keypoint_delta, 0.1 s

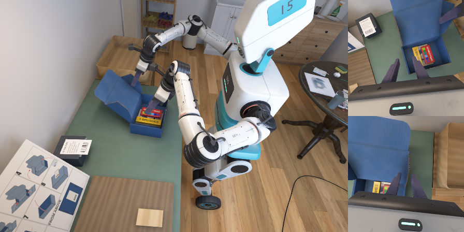R -146 662 827, -37 93 5, 13 0 99, 36. L -42 614 591, -41 90 11, 27 0 96, 46. Base. Camera 826, 8 74 66, 99 -11 0

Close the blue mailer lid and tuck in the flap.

R500500500505500535495500464 L500500500490500461511500539
